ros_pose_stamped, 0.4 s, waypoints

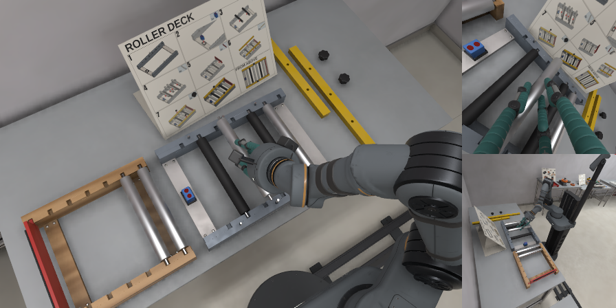R 529 18 962, 64 1 -77, 77 1 64, 36. Base. Camera 252 252 1783, 32 -23 -92, -49 -87 5
pose: {position: {x: 0.5291, y: 0.0183, z: 0.9618}, orientation: {x: 0.659, y: 0.671, z: 0.243, w: 0.238}}
gripper: {position: 0.0355}
base: {forward: 0.0000, left: 0.0000, turn_left: 0.000}

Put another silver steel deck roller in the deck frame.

pose: {position: {x: 0.5299, y: -0.0282, z: 0.9502}, orientation: {x: 0.659, y: 0.671, z: 0.243, w: 0.238}}
gripper: {position: 0.0316}
base: {forward: 0.0000, left: 0.0006, turn_left: 0.000}
